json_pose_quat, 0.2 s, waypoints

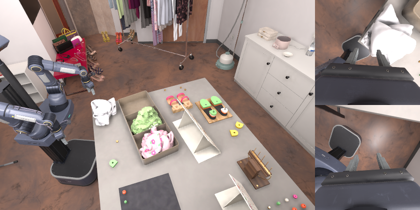R 352 -251 203, 0 1 -100, 62 -78 -1, 55. L 352 248 203, 0 0 -100, 86 -51 0, 55. Base. Camera 1158 -876 1241, -14 69 -71, 99 13 -7
{"right": {"position": [0.352, -0.251, 0.203], "rotation": [0.004, -0.944, -0.330, -0.001], "gripper": 0.055}, "left": {"position": [0.352, 0.248, 0.203], "rotation": [0.002, 0.870, 0.493, 0.001], "gripper": 0.055}, "base": [0.000, 0.000, 0.000]}

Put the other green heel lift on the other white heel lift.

{"base": [0.035, -0.041, 0.112]}
